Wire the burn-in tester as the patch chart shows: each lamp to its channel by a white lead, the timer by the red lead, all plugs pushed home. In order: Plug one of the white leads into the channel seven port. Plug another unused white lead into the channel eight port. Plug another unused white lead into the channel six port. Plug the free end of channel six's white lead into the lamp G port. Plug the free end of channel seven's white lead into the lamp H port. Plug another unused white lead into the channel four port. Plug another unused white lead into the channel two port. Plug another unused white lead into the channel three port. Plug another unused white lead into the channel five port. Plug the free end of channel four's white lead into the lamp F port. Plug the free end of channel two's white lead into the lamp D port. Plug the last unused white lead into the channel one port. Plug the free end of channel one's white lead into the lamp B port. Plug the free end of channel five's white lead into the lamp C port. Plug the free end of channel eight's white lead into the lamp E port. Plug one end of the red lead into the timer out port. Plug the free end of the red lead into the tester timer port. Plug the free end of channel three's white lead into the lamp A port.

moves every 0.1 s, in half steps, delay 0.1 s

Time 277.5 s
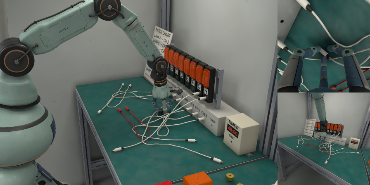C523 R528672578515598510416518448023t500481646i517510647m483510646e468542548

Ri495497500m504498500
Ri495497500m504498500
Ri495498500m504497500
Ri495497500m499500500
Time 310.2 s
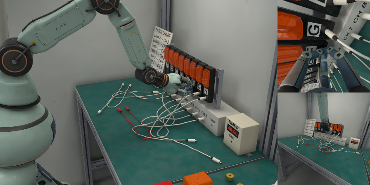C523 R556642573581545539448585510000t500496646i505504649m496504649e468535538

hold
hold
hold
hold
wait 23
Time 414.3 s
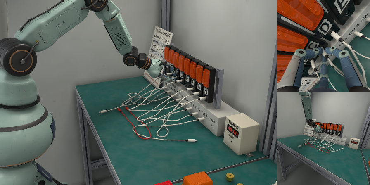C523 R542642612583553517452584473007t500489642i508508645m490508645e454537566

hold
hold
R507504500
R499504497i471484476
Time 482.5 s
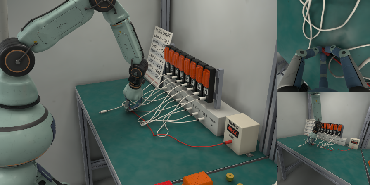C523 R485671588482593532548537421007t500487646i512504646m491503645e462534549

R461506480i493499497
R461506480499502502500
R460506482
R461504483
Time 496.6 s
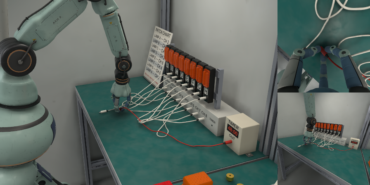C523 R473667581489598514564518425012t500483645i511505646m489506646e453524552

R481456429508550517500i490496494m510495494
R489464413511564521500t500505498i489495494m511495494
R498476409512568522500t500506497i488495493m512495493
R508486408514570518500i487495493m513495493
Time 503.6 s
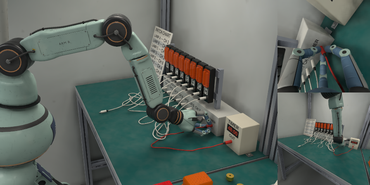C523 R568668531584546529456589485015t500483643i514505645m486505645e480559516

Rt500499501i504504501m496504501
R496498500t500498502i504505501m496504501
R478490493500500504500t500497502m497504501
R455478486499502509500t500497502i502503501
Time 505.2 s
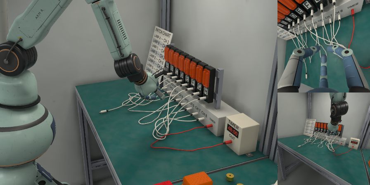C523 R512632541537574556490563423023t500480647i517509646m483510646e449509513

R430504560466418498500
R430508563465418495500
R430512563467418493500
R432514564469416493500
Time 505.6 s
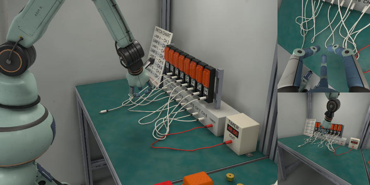C523 R498634552511585551535545418023t500480647i517509646m483510646e446506519

R432518564471416494500
R431522565472418492500
R431526565475418491500
R431530565478418491500
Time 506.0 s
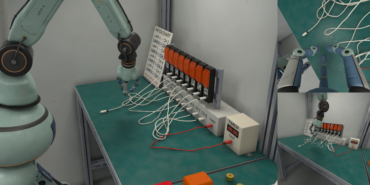C523 R483638565491594532581526447023t500480647i517509646m483510646e443505530

R432536564479418492500
R433542562481418493500
R436552561483418494500
R441560557484424495500
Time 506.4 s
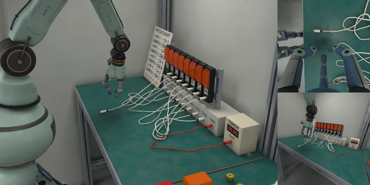C523 R466648580484599506598515509023t500480647i517509646m483510646e442511548

R454564544488440497500
R468562529490458501500
R486544515494480501500
R495524504497494501500
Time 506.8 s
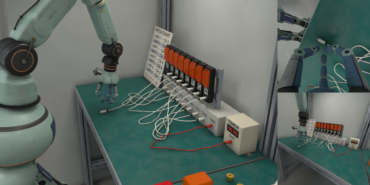C523 R459661586485599493590517540023t500480647i517509646m483510646e443520561

R500508500
R500502500
hold
hold
R489518495502498501500
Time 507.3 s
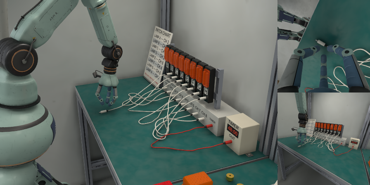C523 R459662586485599493590517540023t500480647i517509646m483510646e444521562

R479534492501496503500
R484532495
R494520499
hold
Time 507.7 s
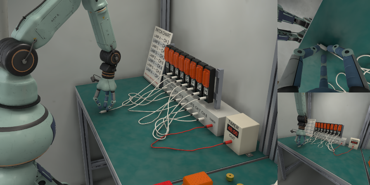C523 R456668585484598493589518541023t500480647i517509646m483510646e446525564

hold
hold
R499508502
R499514502501498498500
R501516503
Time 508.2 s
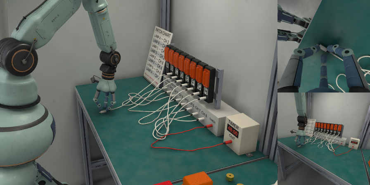C523 R455669585484598493589518541023t500480647i517509646m483510646e446526565

R500512500
R498508499
R495510497
R492510497t500499500
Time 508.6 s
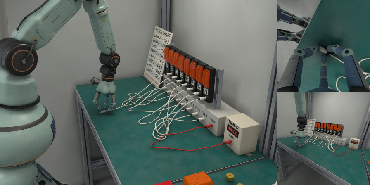C523 R455671585484598493589517542022t500481646i517509646m483510646e446526566

R492510497t500498501
R495510497t500497501
Rt500497502
hold
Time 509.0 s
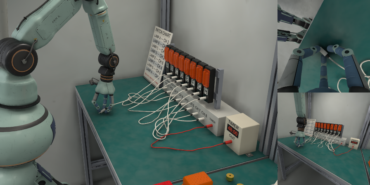C523 R454671585484598493589517542023t500481645i517509646m483510646e446527566

Rt500497502
R500508500
hold
Rt500497502
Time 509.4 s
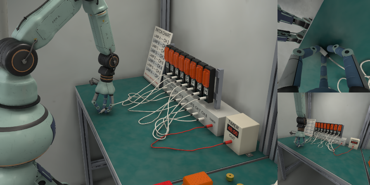C523 R454671585484598493589517542023t500481646i517509646m483510646e446527566

Ri499499501m501499501
Rt500498501i496498500m503498500
Ri496498500m504498500
Ri495497500m505498500
Ri496498500m504498500
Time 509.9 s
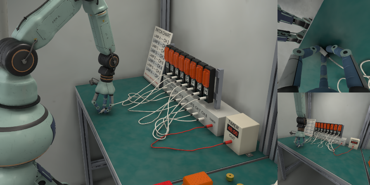C523 R454671585484598493589517542018t500481646i513507647m486508647e446527566

Ri496498500m504498500
Ri495497500m500500499
Rt500500501i497498498m503498498
Rt500504499i493496496m508495496
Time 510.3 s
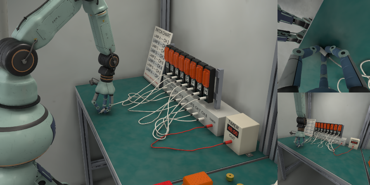C523 R454671585484598493589517542015t500480646i510506647m487508647e446527566

Rm509495496
hold
hold
R502482501502500497500
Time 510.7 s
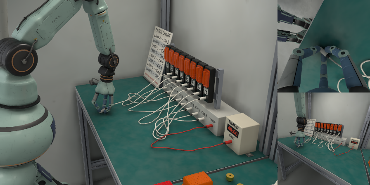C523 R454671585484598493589518542014t500481645i510506647m488507647e446527566

R503456502504498493500
R511424509508484486500t500503499i492497496
R520406517509466482500t500504498i491497495m508496496
R528414527506446480500t500505498i490497495m509496496
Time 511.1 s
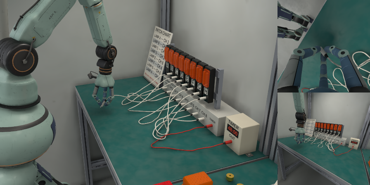C523 R457657587493600497584507554011t500482645i510504646m489506646e438515560

R535430531499432478500i489496494m510495495
R537446535494426480500t500506498i488496494m511495494
R539456536490426478500t500506497i487495493m513494493
R540464537486424477500t500507497i487495492m514494492
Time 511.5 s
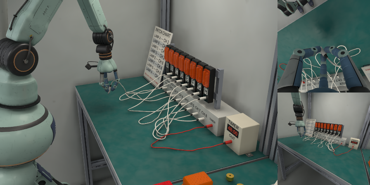C523 R465644595511599496545499589010t500483645i509504646m489505646e431508557

R542470535483426475500t500508496i486495491m515493491
R543476536480428476500i484494491m516493491
R543480536477428476500t500508496i484494490m517493490
R545484538475430475500t500509496i483494490m518492489
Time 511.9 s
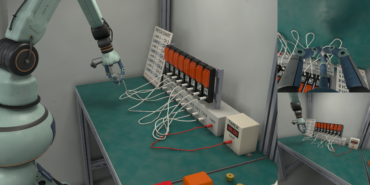C523 R473639601529596494498507600009t500485644i509504645m489505646e429508560

R547488539472430473500i482493489
R548492540470432472500t500510495i481493487m520491487
R550494541469432471500t500510495i480492487m521490487
R552498542466434472500t500511494i479492486m522490486
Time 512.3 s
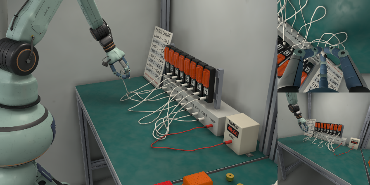C523 R486636611552585496448536577008t500485644i509504645m489505646e429513566

R553500540464436471500t500512494i478492486m523490485
R556502542464438468500t500513493i477491484m523489484
R559506542464438468500i476491484m524489483
R562512541462440467500t500514492i475490482m525488482
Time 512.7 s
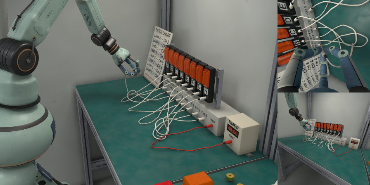C523 R497636619568573502432562540008t500486644i509504645m490505645e431518571

R568514542460442466500i474490482m526488481
R574520544461446464500t500515492i473490481
R576524540464450463500t500515491i473489479m528487479
R572526536471460468500
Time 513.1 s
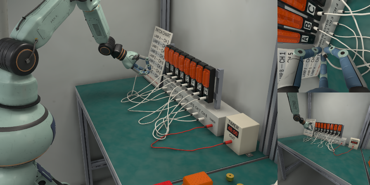C523 R514639631582555517447584486007t500486644i508504645m490505645e439531577

R561524527480472476500t500517490i471488478m529486477
R540518515491486487500i470488477m530485476
R523512505499496494500
hold
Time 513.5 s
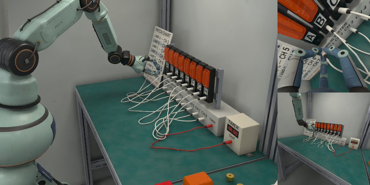C523 R523643635585547523459587472007t500486643i508504645m490505645e444540579

hold
hold
R511502497
R520502498501502503500
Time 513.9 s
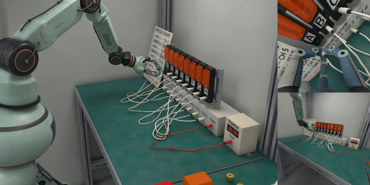C523 R524643635585547523460587472007t500486643i508504645m490505645e445541579

R523500500500504504500
R520500503499504506500i470489476m531485475
R514500504498502503500
R508500503
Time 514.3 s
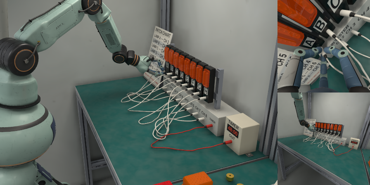C523 R529643635584550521456586473007t500486643i508504645m490506645e446542579

hold
hold
hold
R503500502
R507500504
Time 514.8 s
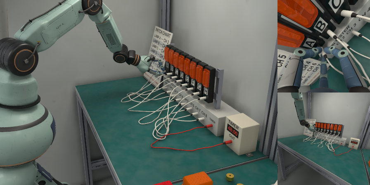C523 R529643636584550521456586473007t500486643i508504645m490506645e446542579

R507502504
R508500503t500516491i469489476m532485474
R510498504
R514500504
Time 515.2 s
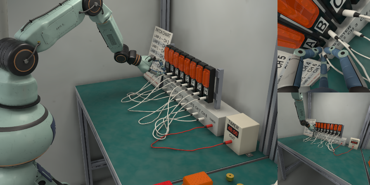C523 R530643636584550521456586472007t500487643i508505645m490506645e447543579

R518502504
R520502506
R520502506
R523504505
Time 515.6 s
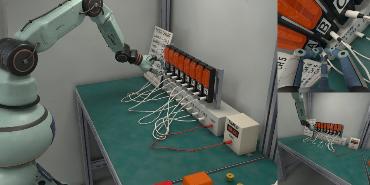C523 R532643637584549521457586472006t500488642i507507645m492509645e447544579

Rt500513493
Rt500515491i474481476m527480476
R511506502
hold
Ri475482478
R504506500
R497506498
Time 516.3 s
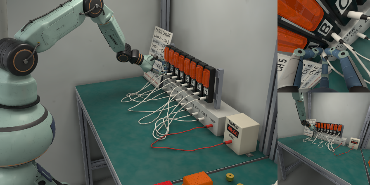C523 R533643637584549521457586473006t500488641i506507644m493509645e447544579

R495504497
R495504497
R495504497t500517491i475485479m526482477
hold
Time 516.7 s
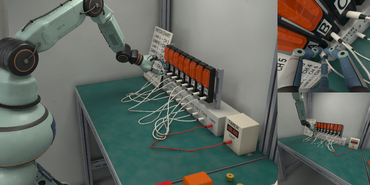C523 R533643637585549521457586473005t500486642i506505644m493507645e447544579

hold
Rt500514493i481489486m520487485
Rt500505498i493496496m507495496
Rt500499500i501500500m499501500
Rt500497500i502502500m498502500
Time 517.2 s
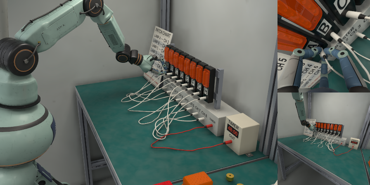C523 R532643637585549521457586473006t500485643i506505645m492507645e447544579

Rt500496499i503502499m497502499
Rt500497499
Rt500499500i502501500
hold
